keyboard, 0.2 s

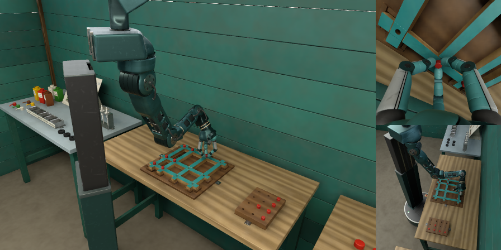R 120 789 1309, 1 100 -1, -89 1 46, 13, tips 0 -15 152, 13 7 152, -13 7 152. Base. Camera 836, 1 43 90, 100 -2 0

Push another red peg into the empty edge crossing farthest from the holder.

> z5 thumb 0 -3 -1 index 3 2 -1 middle -2 2 -1
